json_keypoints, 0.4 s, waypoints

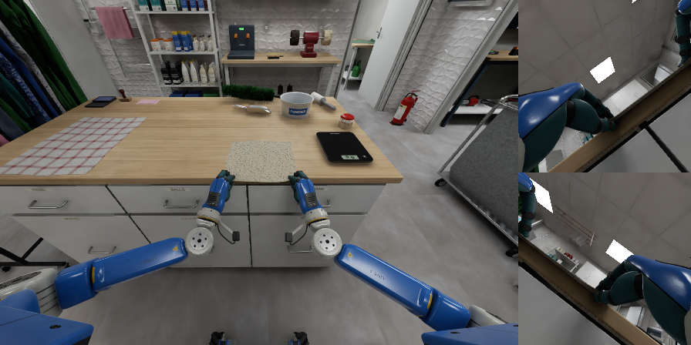R 586 -112 856, 92 20 -34, 34 7 94, 0, tips 15 39 126, 22 53 126, 3 52 127. L 589 96 856, 92 -20 -34, -34 7 -94, 0, tips 16 -38 126, 21 -53 126, 4 -52 127. Base. Head 0 41. Camera 135 0 1284, 75 0 -66, 0 -100 0
{"right": {"points": [475.9, -136.2, 897.2, 582.6, -112.8, 846.6, 589.4, -111.4, 865.4], "thumb": [15.3, 39.3, 125.9], "index": [21.8, 53.0, 126.5], "middle": [3.2, 51.5, 126.8]}, "left": {"points": [478.9, 119.9, 896.7, 585.7, 96.7, 846.2, 592.4, 95.4, 865.0], "thumb": [15.5, -37.8, 126.0], "index": [21.5, -52.6, 126.2], "middle": [3.6, -52.5, 127.1]}, "base": [0.0, 0.0, 0.000], "head": [0.001, 0.719]}

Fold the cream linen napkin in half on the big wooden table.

{"right": {"points": [476.8, -136.2, 895.2, 583.2, -112.8, 843.9, 590.0, -111.3, 862.6], "thumb": [20.3, 81.8, 104.5], "index": [17.4, 23.0, 111.0], "middle": [5.6, 34.2, 117.9]}, "left": {"points": [480.0, 120.1, 895.0, 586.6, 97.0, 844.0, 593.4, 95.6, 862.8], "thumb": [20.6, -79.4, 103.8], "index": [18.5, -25.5, 112.2], "middle": [4.8, -36.8, 118.1]}, "base": [0.0, -0.2, 0.000]}
